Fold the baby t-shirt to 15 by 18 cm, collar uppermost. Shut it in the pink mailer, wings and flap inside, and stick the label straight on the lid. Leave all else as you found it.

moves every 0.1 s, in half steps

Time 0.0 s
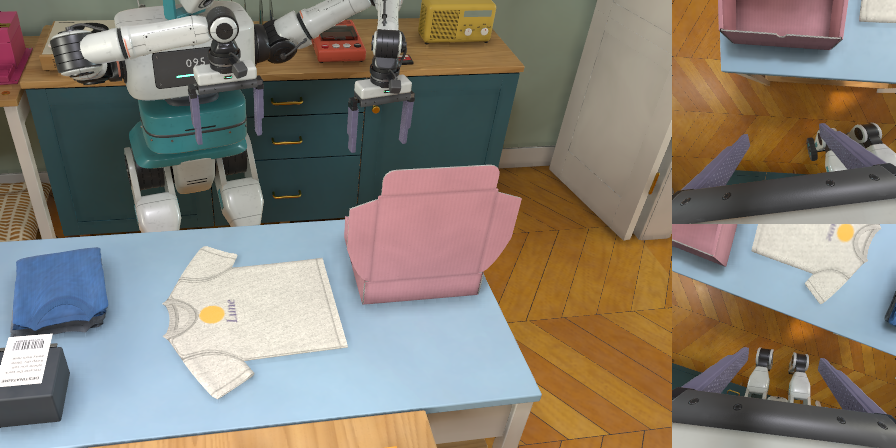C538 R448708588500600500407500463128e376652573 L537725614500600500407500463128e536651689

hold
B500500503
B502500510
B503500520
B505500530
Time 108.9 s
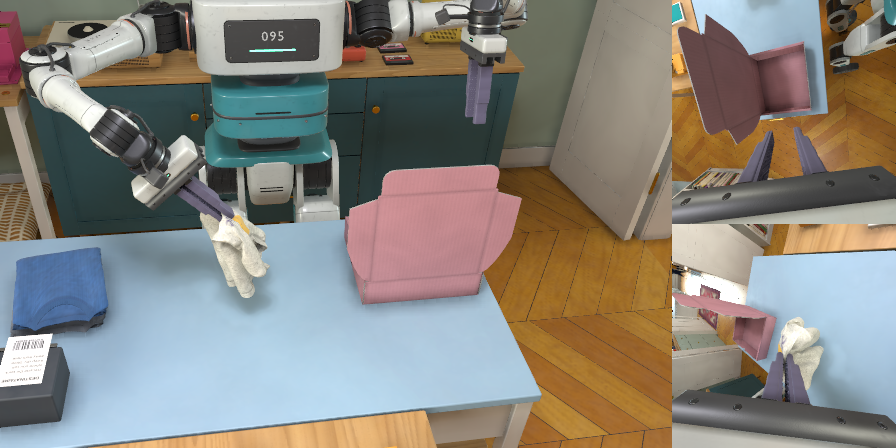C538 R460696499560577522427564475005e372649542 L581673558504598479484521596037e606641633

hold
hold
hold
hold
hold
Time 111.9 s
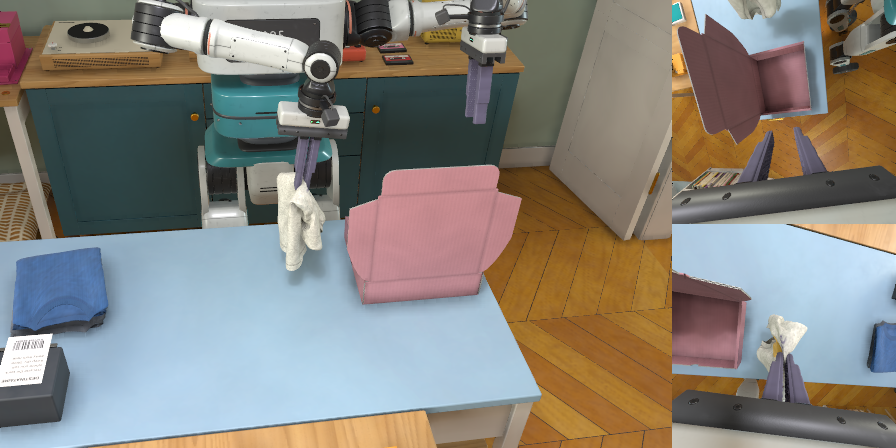C538 R493697527487599497402486483005e427623541 L581673558504598479484521596037e606641633

R503498505500500503500
hold
R500500500
hold
hold
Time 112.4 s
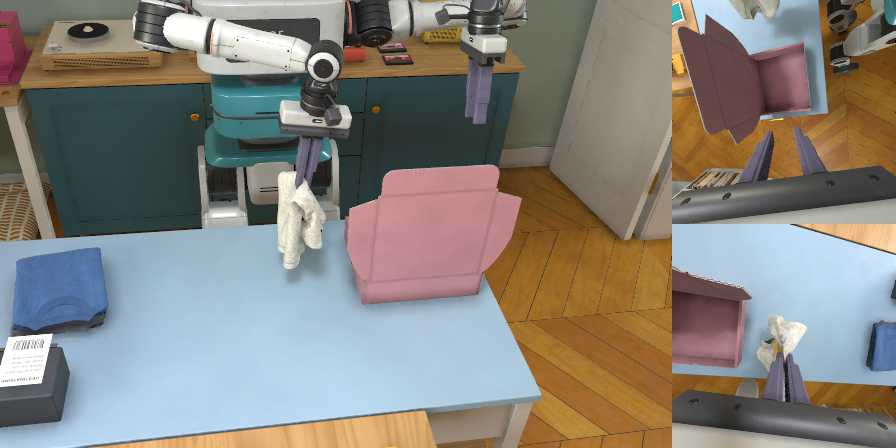C538 R493697528486599497402486483005e429623541 L581673558504598479484521596037e606641633

hold
hold
hold
hold
hold
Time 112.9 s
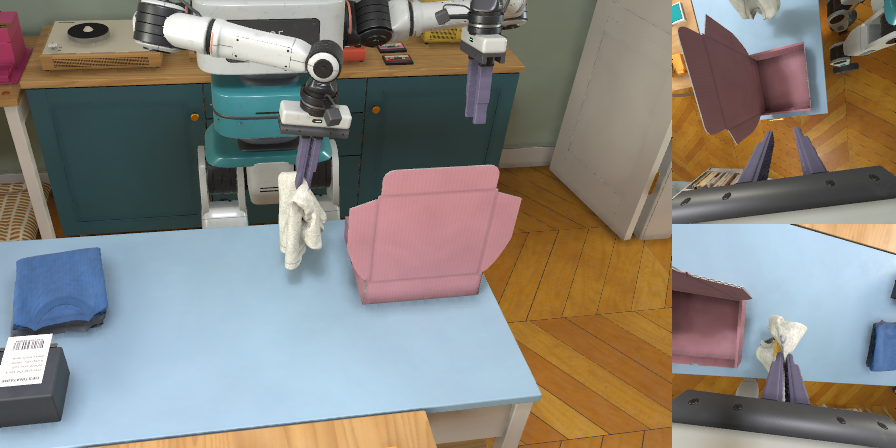C538 R493697528486599497402486483005e428623541 L581673558504598479484521596037e606641633

hold
hold
hold
hold
hold
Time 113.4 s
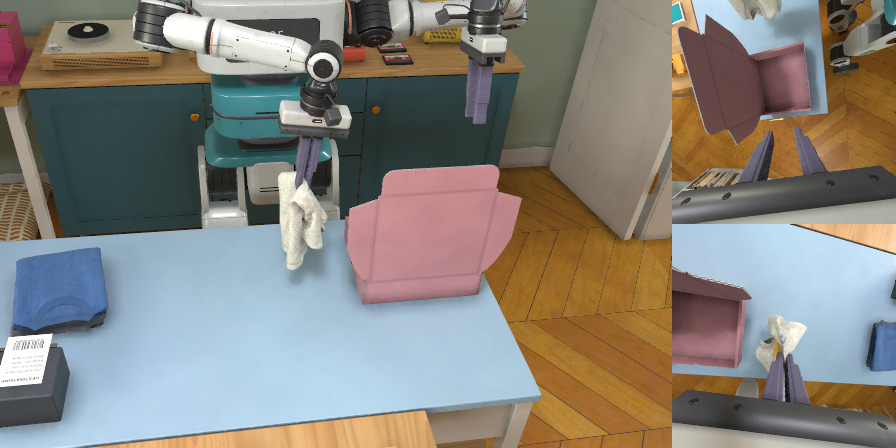C538 R493697528486599497402486483005e428623541 L581673558504598479484521596037e606641633

hold
hold
hold
hold
hold
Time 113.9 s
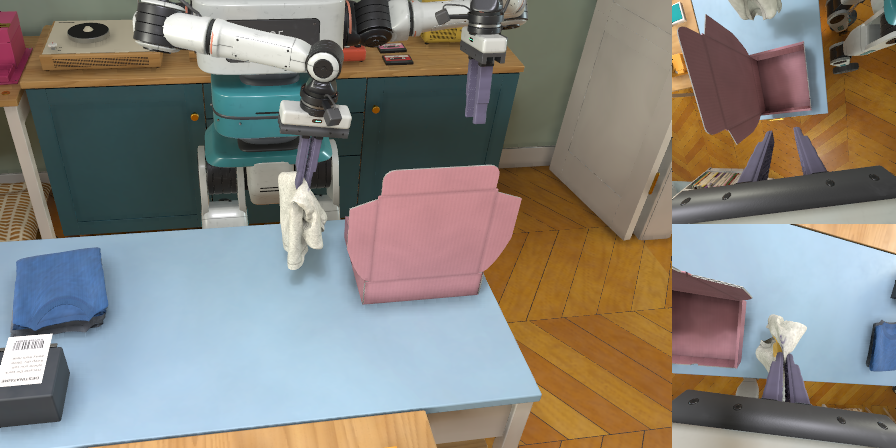C538 R493697528486599497402486483005e428623541 L581673558504598479484521596037e606641633

hold
hold
hold
hold
hold
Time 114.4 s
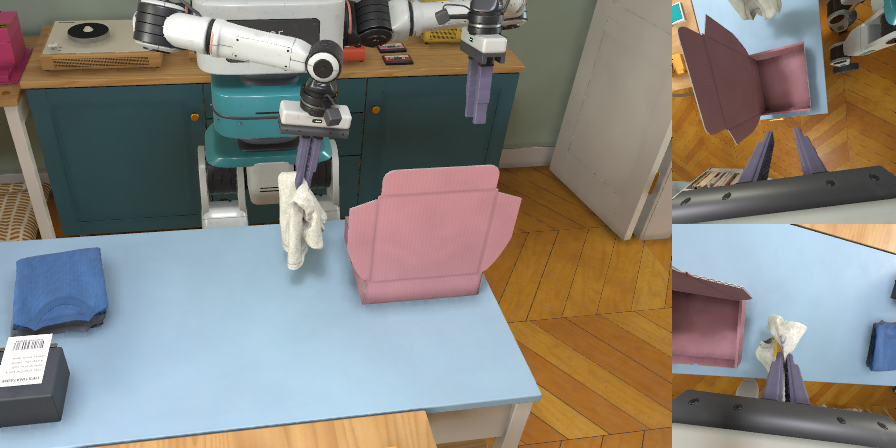C538 R493697528486599497402486483005e428623541 L581673558504598479484521596037e606641633

hold
hold
hold
hold
B500500502
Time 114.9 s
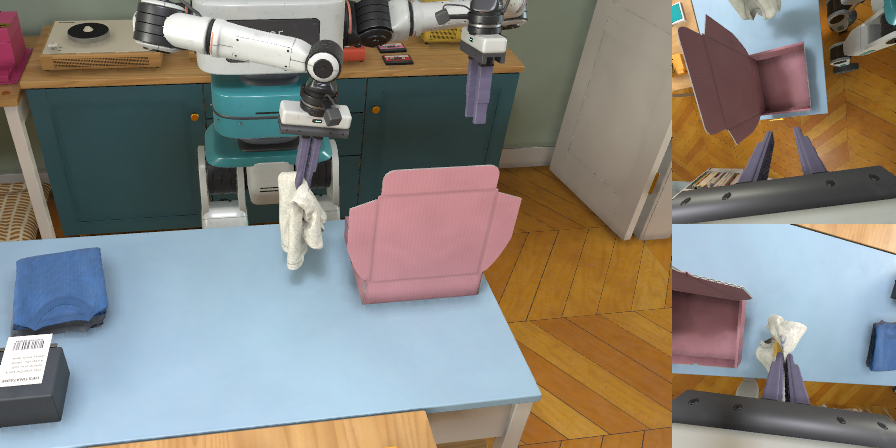C538 R493697528486599497402486483005e428623541 L581673558504598479484521596037e606641633

B500500514
B500500532
B500500546
R504500501 L503500503 B500500550
B500500544
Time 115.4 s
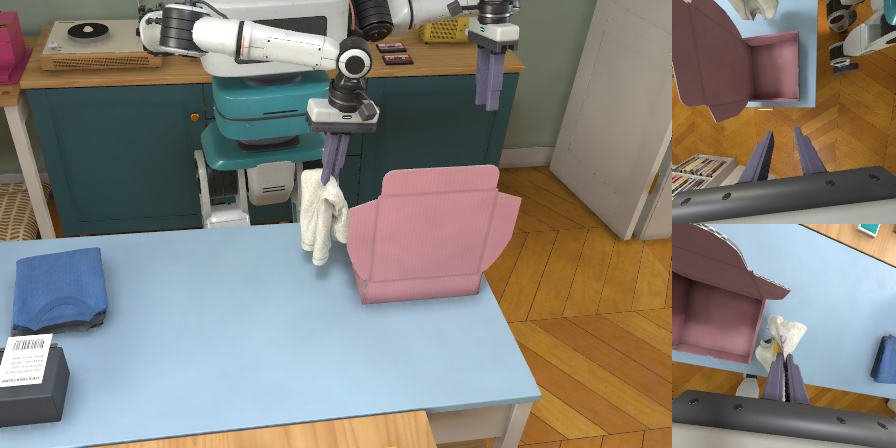C538 R508697532487599496406486470005e440623537 L590673575507598480471521593037e604641650

B500500529
R497500500 L498500499
R496500499 L498500496
hold
hold
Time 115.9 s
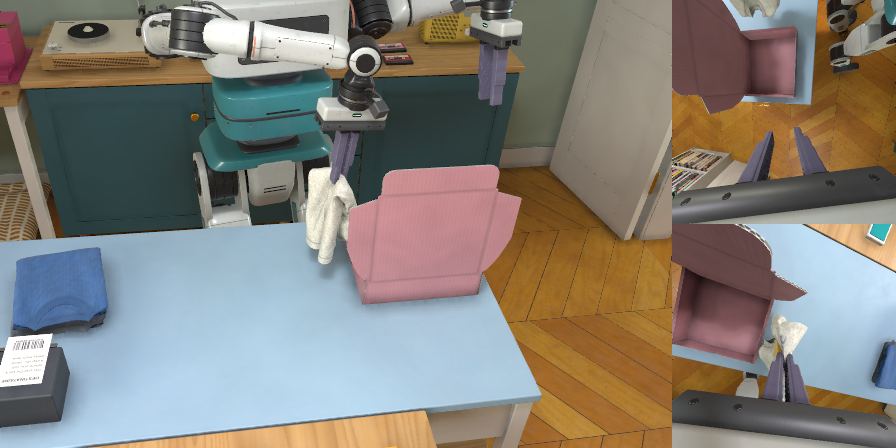C538 R511697533487599495407486467005e445623536 L592673579507598480468521592037e603641657

hold
hold
hold
hold
hold
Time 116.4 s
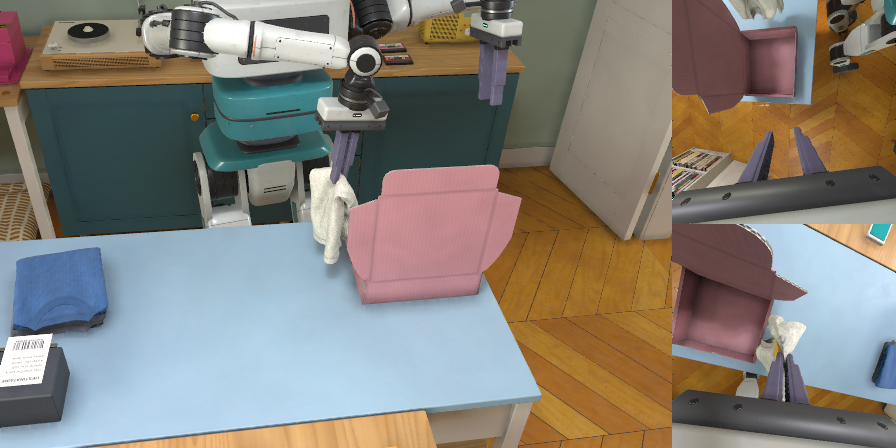C538 R511697534487599495407486467005e445623536 L592673579507598480468521592037e603641657

hold
hold
hold
hold
hold
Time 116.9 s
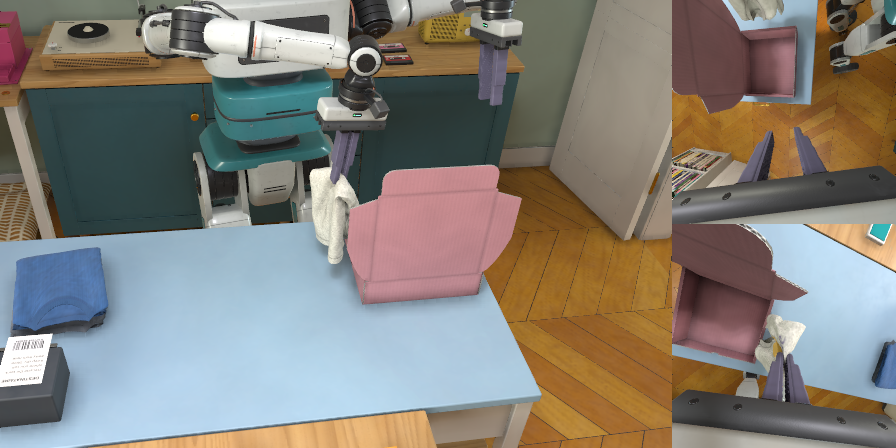C538 R511697534487599495407486467005e445623536 L592673579507598480468521592037e603641657

hold
hold
hold
hold
hold
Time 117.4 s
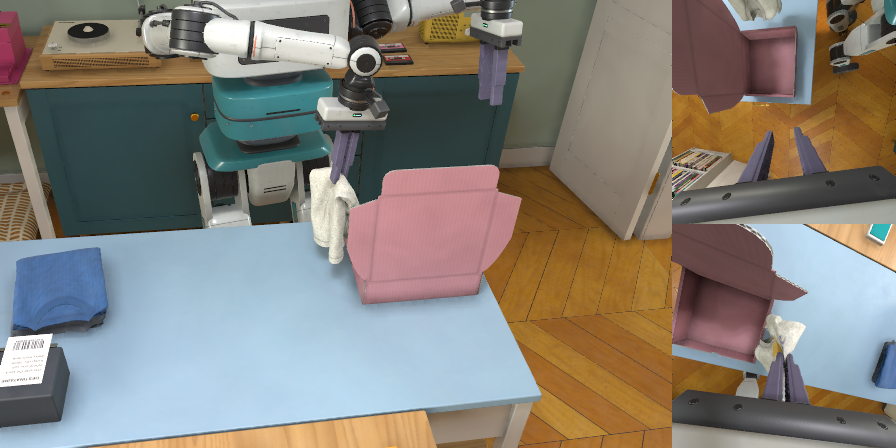C538 R511697534487599495407486467005e445623536 L592673579507598480468521592037e603641657

hold
hold
hold
hold
hold
